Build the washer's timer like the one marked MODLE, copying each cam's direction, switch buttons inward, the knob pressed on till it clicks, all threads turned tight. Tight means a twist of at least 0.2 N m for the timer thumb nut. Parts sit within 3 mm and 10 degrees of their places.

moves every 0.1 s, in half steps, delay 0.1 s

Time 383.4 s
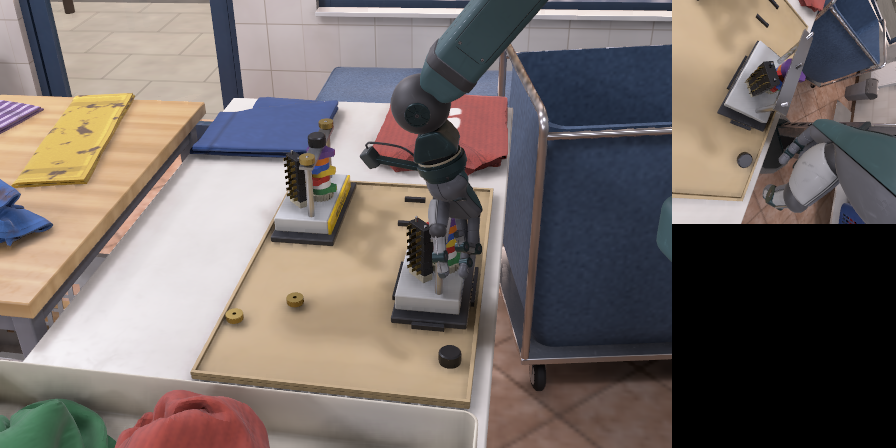C531 R533667484492585448569543558020t515522624i515570625m506544573e580545481

R498584479546574459500
R499574487539556468500
R498558494529538481500
R499532498516520491500
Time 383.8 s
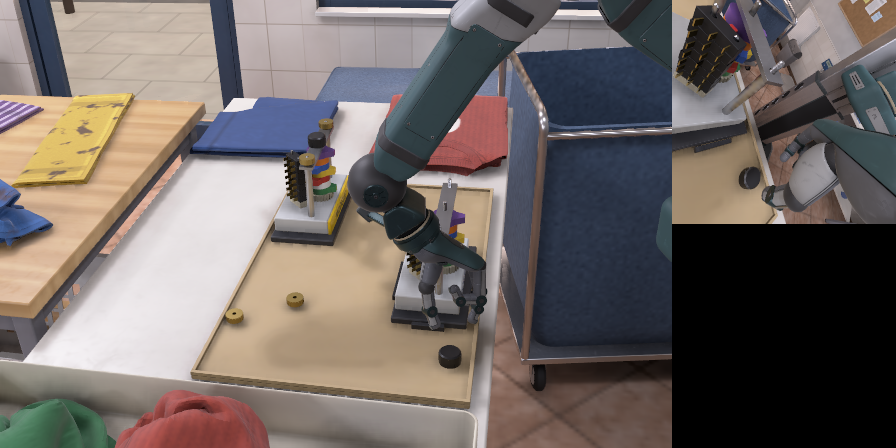C531 R532684480499598479598506520026t515519625i515575625m506544574e561561477

R500514500507508497500
R500504500502502499500
hold
hold
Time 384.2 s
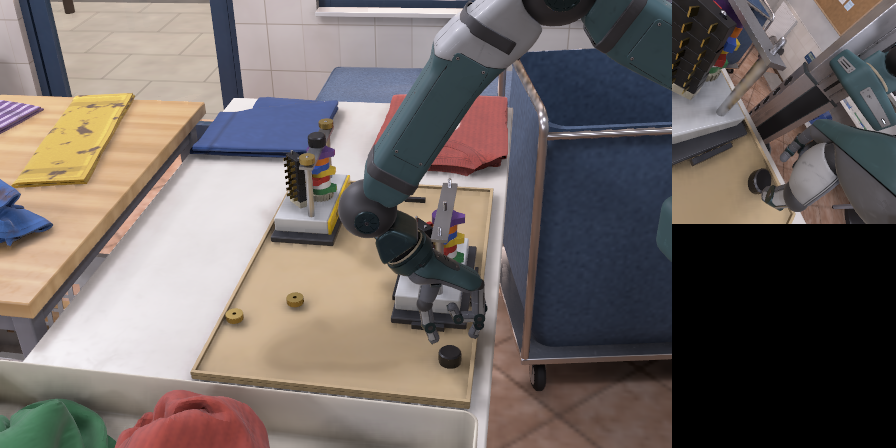C531 R532689480502599486599500511026t515519625i515575625m506544574e557566477

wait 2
R497518499
R495534498
R497540497
R499532498
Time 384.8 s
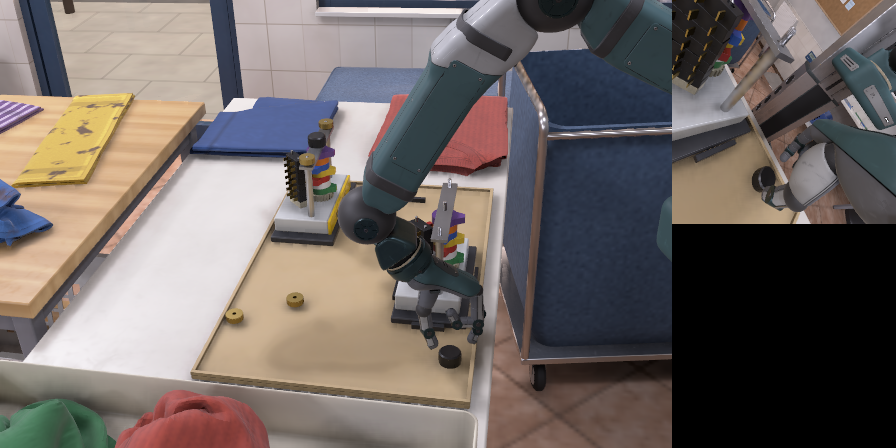C531 R532692480502599486599500511026t515519625i515575625m506544574e556569477

R500520500
hold
R500502500
hold
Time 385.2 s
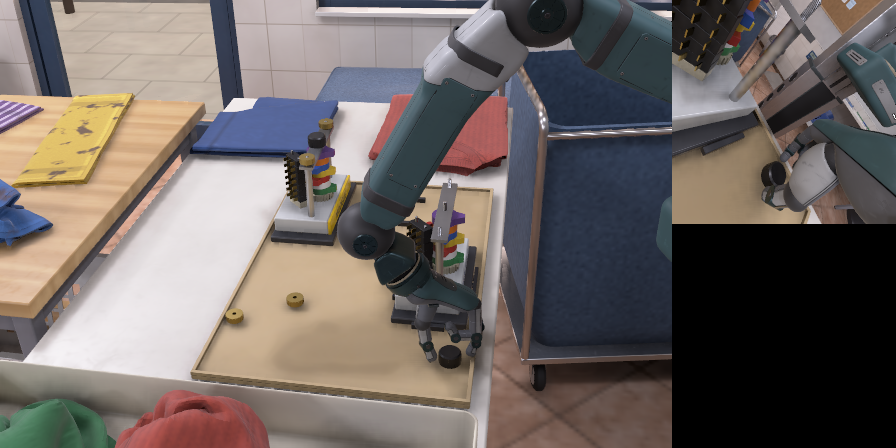C531 R532697480502599486599500511026t515518625i515575625m506544574e554572477

Ri500500501
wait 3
R501506502
Ri499500500
hold
hold
Rt500506500i500494500
hold
Rt500506500
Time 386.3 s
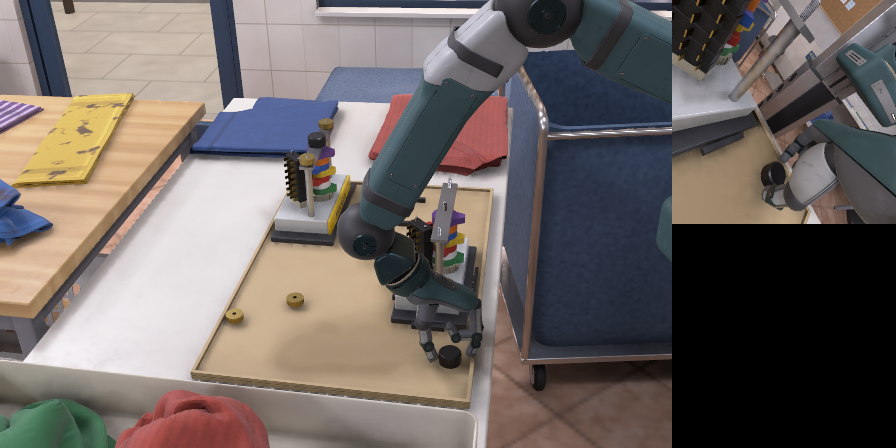C531 R532697480502599486599499511023t515521625i515573626m506544574e553572477

Rt500505500i501493500
R498506501t500505500i501492500
Rt500505500
Rt499502500
